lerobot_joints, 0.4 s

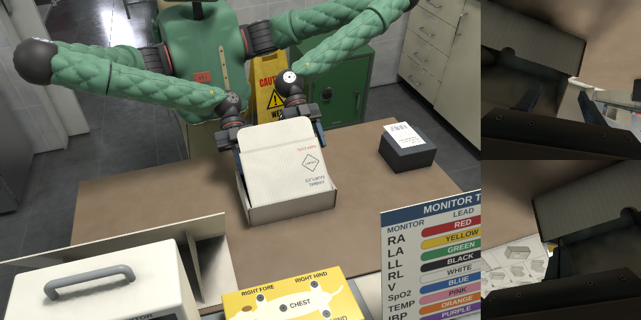R joints 127 32 -123 130 46 -79 121, 726 -80 101, 86 -11 -50, 18 98 8, 2. L joints 124 46 -119 133 41 -68 103, 727 127 115, 86 -8 -50, 5 100 -8, 69. Torso joints 446. Base. Camera 1475 -290 832, -72 20 -67, 34 94 -8
{"right_j1.pos": 127.1, "right_j2.pos": 31.9, "right_j3.pos": -122.8, "right_j4.pos": 130.3, "right_j5.pos": 46.2, "right_j6.pos": -78.8, "right_j7.pos": 120.6, "right_grip.pos": 2, "left_j1.pos": 123.9, "left_j2.pos": 45.8, "left_j3.pos": -118.5, "left_j4.pos": 133.1, "left_j5.pos": 40.9, "left_j6.pos": -67.7, "left_j7.pos": 103.1, "left_grip.pos": 63, "t1.pos": 446.0, "forward.pos": 0.0, "left.pos": 0.0, "turn_left.pos": 0.0}

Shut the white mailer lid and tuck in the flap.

{"right_j1.pos": 127.0, "right_j2.pos": 31.9, "right_j3.pos": -122.8, "right_j4.pos": 130.2, "right_j5.pos": 46.2, "right_j6.pos": -78.6, "right_j7.pos": 120.5, "right_grip.pos": 0, "left_j1.pos": 129.6, "left_j2.pos": 55.5, "left_j3.pos": -122.9, "left_j4.pos": 128.2, "left_j5.pos": 55.4, "left_j6.pos": -48.9, "left_j7.pos": 78.4, "left_grip.pos": 63, "t1.pos": 446.7, "forward.pos": 0.1, "left.pos": -0.1, "turn_left.pos": -0.1}
